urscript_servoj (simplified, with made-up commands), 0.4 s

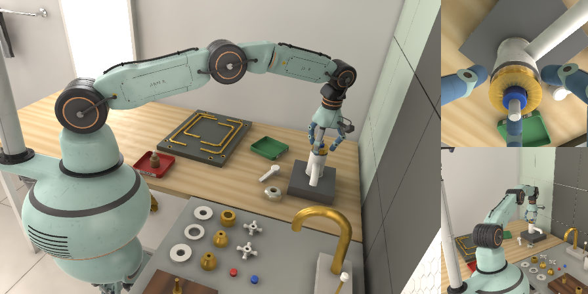R joints 61 66 35 6 76 -165, 333 -617 152, 1 0 -100, -22 98 0, 60, tips 0 -38 146, 32 19 146, -33 19 147. Torso joints 301. Base. Camera -609 -526 696, 81 22 -54, 29 -96 4
servoj([1.0668, 1.1485, 0.6127, 0.0996, 1.3249, -2.8790])
rq_move(148)
set_thumb([0.000, -0.038, 0.146])
set_index([0.032, 0.019, 0.146])
set_middle([-0.033, 0.019, 0.147])
set_torso([0.301])
set_base([0.000, 0.000, 0.0000])

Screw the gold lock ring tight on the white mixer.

servoj([1.0662, 1.1538, 0.6034, 0.0986, 1.3319, -2.8872])
rq_move(153)
set_thumb([0.000, -0.035, 0.146])
set_index([0.030, 0.018, 0.146])
set_middle([-0.030, 0.017, 0.147])
